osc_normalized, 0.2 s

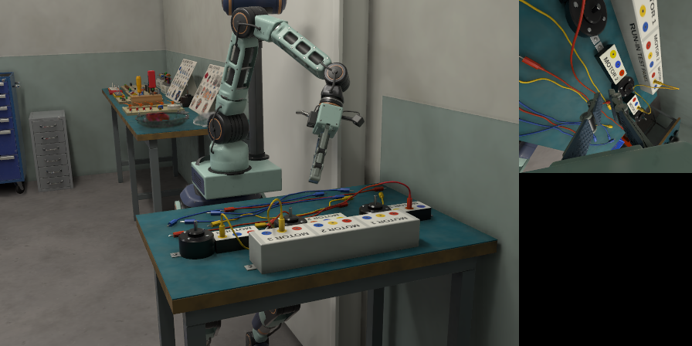R 529 98 943, 38 -40 -84, 85 -22 48, 17. Base. Camera 1827 -480 1333, -92 30 -26, 32 95 -2

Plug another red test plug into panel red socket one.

[-0.039, -0.135, -0.037, -0.150, 0.083, 0.137, 0.75, 0.000, 0.000, 0.000]
